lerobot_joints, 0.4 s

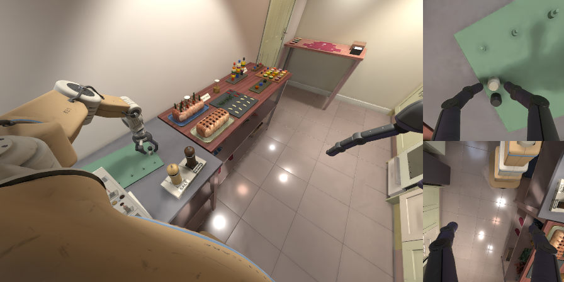R joints 135 15 -109 92 -84 43 72, 375 -165 438, 0 0 -100, 0 100 0, 126, tips 0 -74 146, 0 74 147. L joints 75 59 -123 55 -45 17 53, 335 596 36, 0 0 -100, -73 68 0, 37, tips 0 27 146, 0 -27 147. Torso joints 670. Base. Head 30 48. Camera 84 42 678, 58 33 -75, 50 -87 0
{"right_j1.pos": 135.3, "right_j2.pos": 14.9, "right_j3.pos": -108.6, "right_j4.pos": 91.9, "right_j5.pos": -84.1, "right_j6.pos": 43.0, "right_j7.pos": 72.0, "right_grip.pos": 100, "right_thumb_x.pos": 0.0, "right_thumb_y.pos": -74.4, "right_thumb_z.pos": 146.1, "right_index_x.pos": 0.0, "right_index_y.pos": 73.6, "right_index_z.pos": 146.7, "left_j1.pos": 74.6, "left_j2.pos": 59.3, "left_j3.pos": -122.8, "left_j4.pos": 55.1, "left_j5.pos": -45.5, "left_j6.pos": 17.2, "left_j7.pos": 52.6, "left_grip.pos": 29, "left_thumb_x.pos": 0.0, "left_thumb_y.pos": 27.1, "left_thumb_z.pos": 146.5, "left_index_x.pos": 0.0, "left_index_y.pos": -26.6, "left_index_z.pos": 147.0, "t1.pos": 670.3, "forward.pos": 0.0, "left.pos": 0.0, "turn_left.pos": 0.0, "pan.pos": 30.0, "tilt.pos": 48.1}

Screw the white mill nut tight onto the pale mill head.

{"right_j1.pos": 135.3, "right_j2.pos": 14.9, "right_j3.pos": -108.6, "right_j4.pos": 92.0, "right_j5.pos": -84.1, "right_j6.pos": 43.0, "right_j7.pos": 72.0, "right_grip.pos": 100, "right_thumb_x.pos": 0.0, "right_thumb_y.pos": -74.4, "right_thumb_z.pos": 146.1, "right_index_x.pos": 0.0, "right_index_y.pos": 73.6, "right_index_z.pos": 146.8, "left_j1.pos": 73.4, "left_j2.pos": 58.7, "left_j3.pos": -122.6, "left_j4.pos": 54.1, "left_j5.pos": -44.5, "left_j6.pos": 17.4, "left_j7.pos": 52.7, "left_grip.pos": 15, "left_thumb_x.pos": 0.0, "left_thumb_y.pos": 16.8, "left_thumb_z.pos": 146.5, "left_index_x.pos": 0.0, "left_index_y.pos": -17.0, "left_index_z.pos": 147.0, "t1.pos": 670.3, "forward.pos": 0.1, "left.pos": -0.1, "turn_left.pos": 0.0, "pan.pos": 30.0, "tilt.pos": 48.1}
